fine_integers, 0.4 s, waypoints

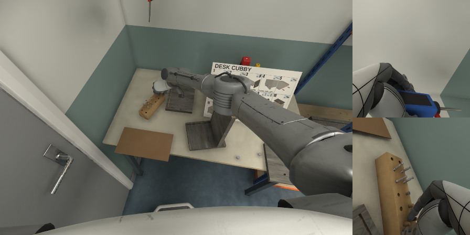R 787 23 862, 43 0 -90, 0 100 0, 5, tips 16 35 135, 17 66 136, 7 47 80, -11 43 71. L 810 14 1397, 27 60 -75, -96 21 -18, 35, tips 14 -24 133, 24 -75 136, 6 -75 136, -12 -72 132. Base. Head -5 56. Camera 129 -7 1584, 55 -5 -83, -9 -100 0
78745,2329,86220,-21,27006,20,548,1593,3489,13460,1662,6624,13561,718,4690,8027,-1070,4337,7113,80968,1352,139663,-16021,18633,3897,3492,1423,-2369,13323,2419,-7490,13588,591,-7473,13637,-1154,-7193,13178,0,0,0,-889,9758

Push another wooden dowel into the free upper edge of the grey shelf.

78723,2299,86125,-23,27089,-16,358,1643,3788,13460,1712,6425,13508,712,4810,7893,-1072,4336,7123,80944,1357,139734,-16017,18630,3906,2066,2624,-8372,9823,2140,-3756,11989,582,-5570,13001,-1088,-6206,12881,-22,-7,2,-884,9757
